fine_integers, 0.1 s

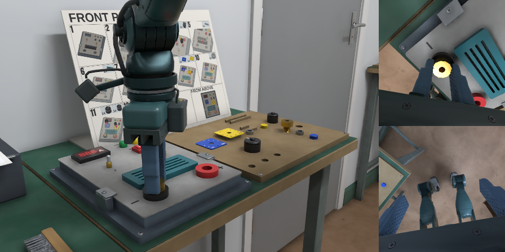R 412 -63 270, 0 0 -100, 0 -100 0, 110. L 130 563 43, 0 0 -100, 96 -29 0, 25. Base. Camera -337 581 269, 94 -14 -30, -15 -99 -1
41185,-6285,27000,-31412,2,0,11000,13030,56299,4284,25259,18651,-57,2530,0,0,0

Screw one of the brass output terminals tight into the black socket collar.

41179,-6267,27001,-31415,2,0,11000,13083,56401,4299,26196,17319,-46,27,-3,-10,0
